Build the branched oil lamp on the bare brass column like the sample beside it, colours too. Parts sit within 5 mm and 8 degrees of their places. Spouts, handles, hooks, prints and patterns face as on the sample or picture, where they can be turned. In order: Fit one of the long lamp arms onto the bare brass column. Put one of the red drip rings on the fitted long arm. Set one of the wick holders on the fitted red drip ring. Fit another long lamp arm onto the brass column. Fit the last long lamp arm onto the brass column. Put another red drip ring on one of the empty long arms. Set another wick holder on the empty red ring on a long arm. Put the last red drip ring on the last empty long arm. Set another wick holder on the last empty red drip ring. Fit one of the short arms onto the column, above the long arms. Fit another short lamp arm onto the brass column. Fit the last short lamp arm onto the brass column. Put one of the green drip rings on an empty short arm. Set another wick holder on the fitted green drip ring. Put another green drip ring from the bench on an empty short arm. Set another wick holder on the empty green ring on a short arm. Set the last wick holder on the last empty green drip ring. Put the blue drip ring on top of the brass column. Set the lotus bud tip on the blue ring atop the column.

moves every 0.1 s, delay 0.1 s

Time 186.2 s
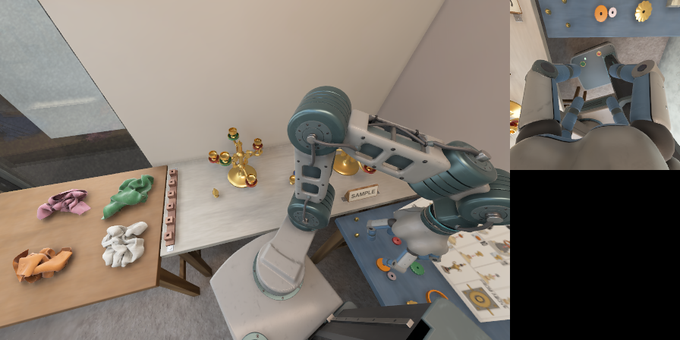C551 R596630286500600500447500415072t500455657i546500658m500546657r455500657e532551318 E467551

R500500499500501500500 B487501444
B485501437
B484501432
R500500499 B483501429
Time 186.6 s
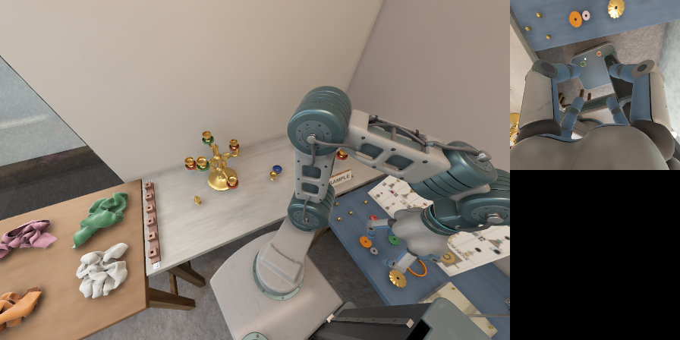C551 R596630286500600500446500416072t500455657i546500658m500546657r455500657e531551318 E467551

B483501425
B483501424
B483501424
B483501426
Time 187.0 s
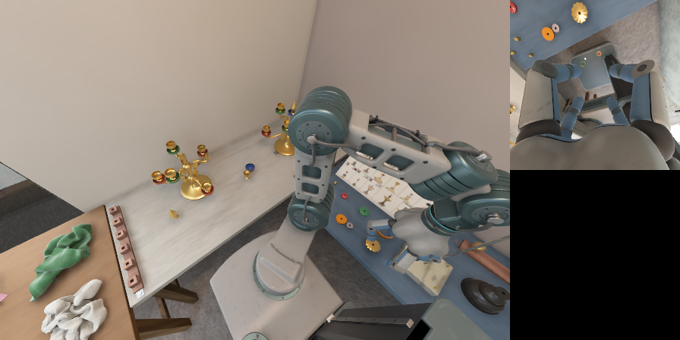C551 R596630285500600500446500416072t500455657i546500658m500546657r455500657e531551318 E467551

B484501430
B486501436
B488501443
B489501450
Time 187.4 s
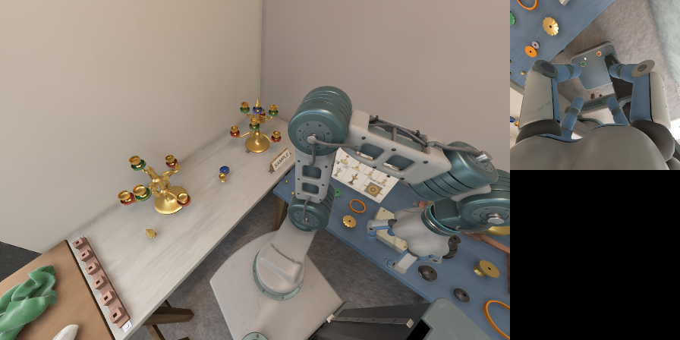C551 R596630286500600500446500416072t500455657i546500658m500546657r455500657e531551318 E467551

B491501459
B493501469
B496501480
R500500501 B498501490
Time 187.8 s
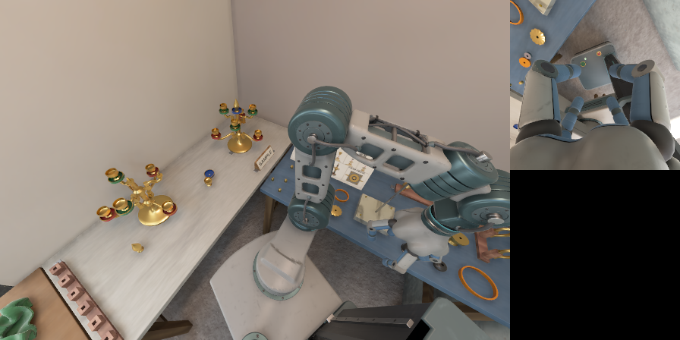C551 R596630286500600500446500416072t500455657i546500658m500546657r455500657e532551318 E467551

hold
R499500501500499500500
hold
hold
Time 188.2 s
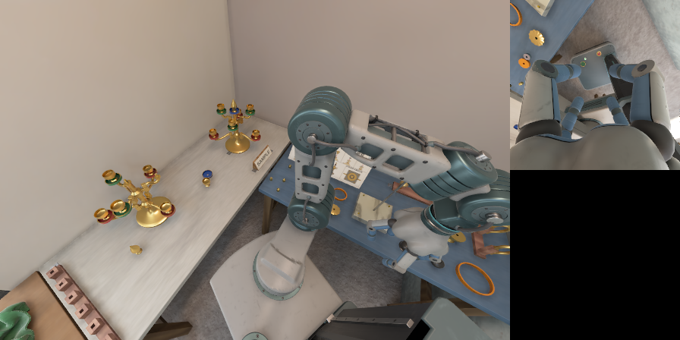C551 R596630286500600500447500416072t500455657i546500658m500546657r455500657e533551317 E467551

hold
B500500500
R500501500
R501504499500501501500
R502507498
R503510496501502502500
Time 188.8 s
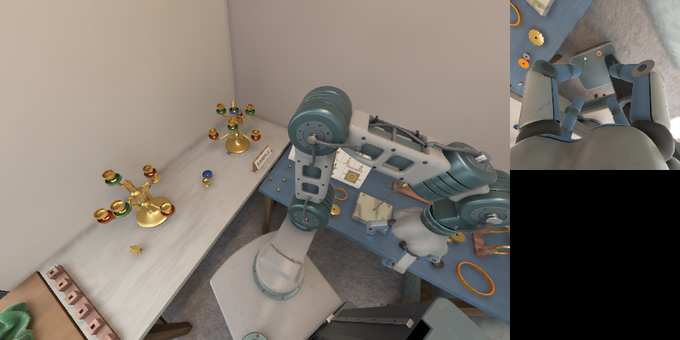C551 R596631286499600500446500416072t500455657i546500658m500546657r455500657e533551317 E467551

R504513495501502503500
R505517495501503504500
R504520495501503504500
R503524493501504504500
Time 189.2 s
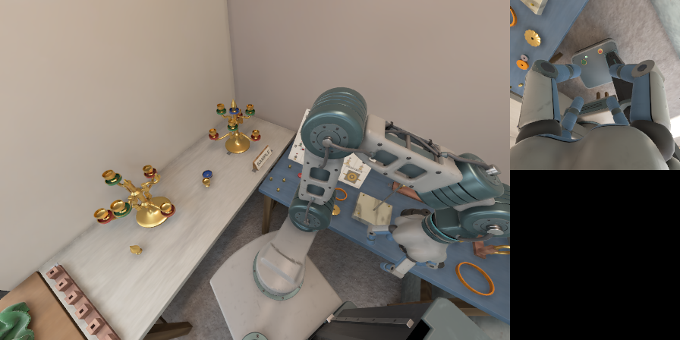C551 R598637284495600502444498417072t500455657i546500658m500546657r455500657e539551314 E467551

R502528492501504505500
R501533493501504506500
R499537493501504507500e531507487
R497540493501505507500e531511487
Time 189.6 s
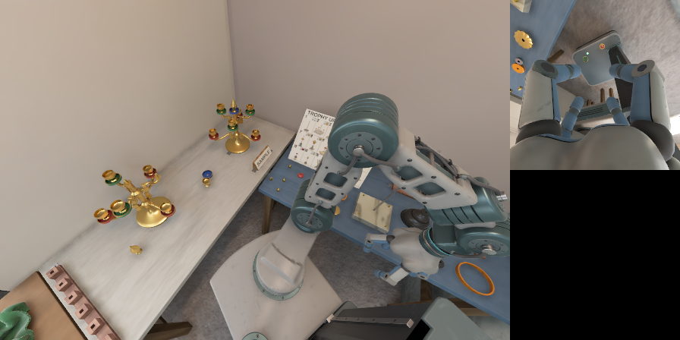C551 R599649281487599504439495421072t500455657i546500658m500546657r455500657e550550308 E467551

R492544494500505507500e532514484
R490547493500505508500e532517483
R488551495500504508500
R489554497499502506500
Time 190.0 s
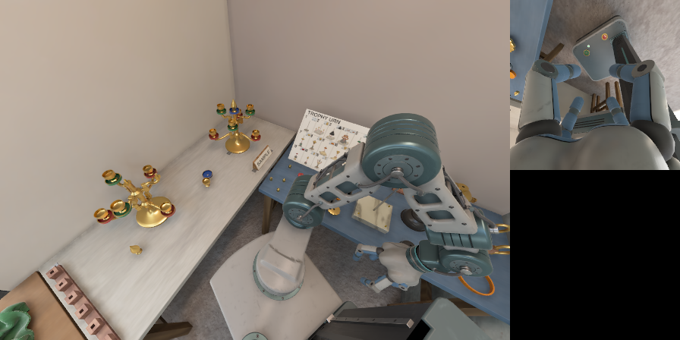C551 R595667278476597507434489425072t500455657i546500658m500546657r455500657e565556301 E467551

R492558498498499502500
R492562499498497500500
R488564502498497499500
R487565504498496498500
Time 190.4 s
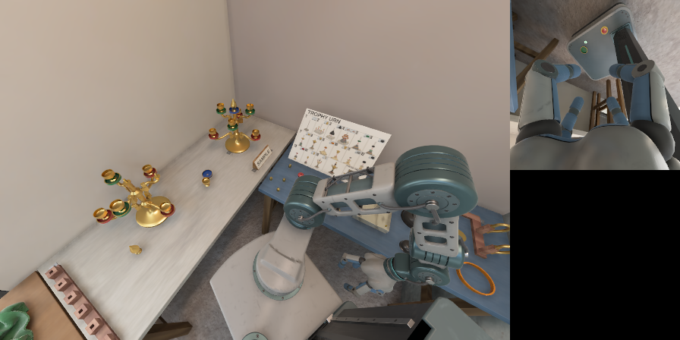C551 R591692277470595505435483426072t500455657i546500658m500546657r455500657e580567293 E467551

R487566507498494496500
R486566510499494494500
R483564512499494493500
R479562514499494493500
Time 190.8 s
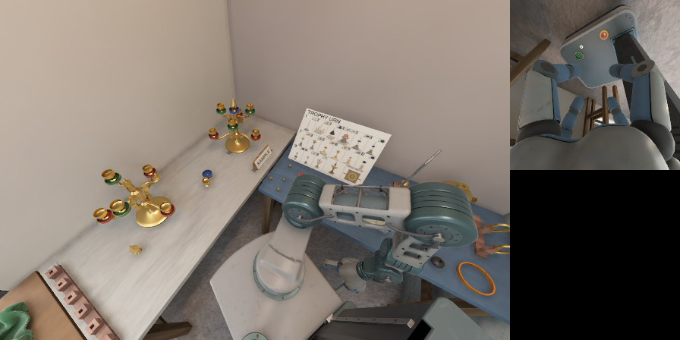C551 R585721280473596501440484422072t500455657i546500658m500546657r455500657e593587287 E467551

R475558517499494493500
R473554519499495493500
R470549519499495493500
R467545519500495494500
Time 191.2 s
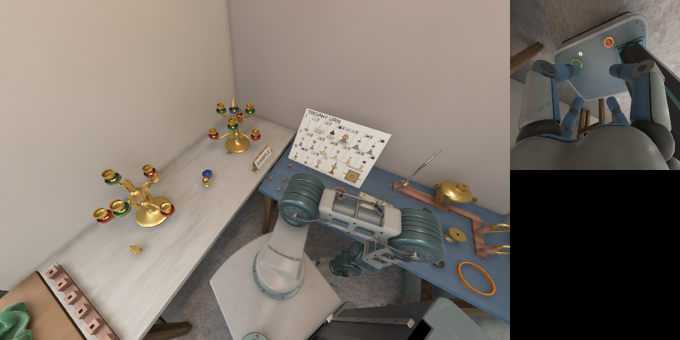C551 R575746287481598498446488417072t500455657i546500658m500546657r455500657e596610286 E467551

R466540519500496494500
R466535519500497495500e453533523
R467530519499497495500e455528527
R466526517499497495500
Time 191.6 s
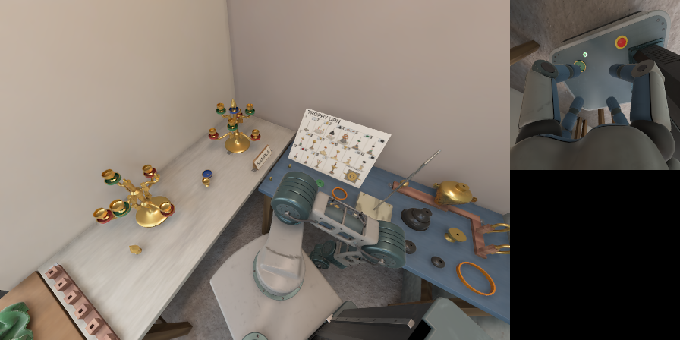C551 R561764295489599497450492414072t500455657i546500658m500546657r455500657e586629290 E467551

R470522515500498496500
R473517514500498497500
R475513512500498497500
R479511510
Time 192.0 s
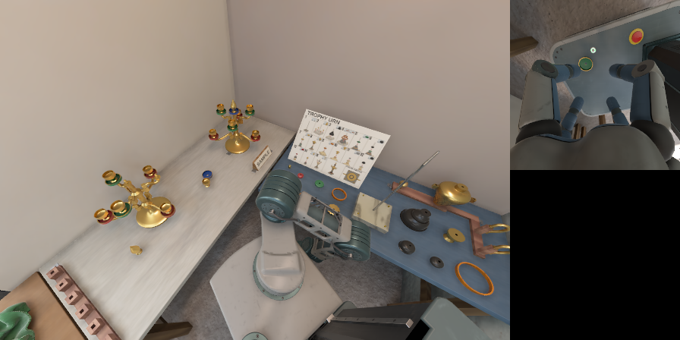C551 R549775302495600496452494412072t500455657i546500658m500546657r455500657e577643294 E467551

R483508508500499499500
R488505506500499499500
R493503503500500499500
hold
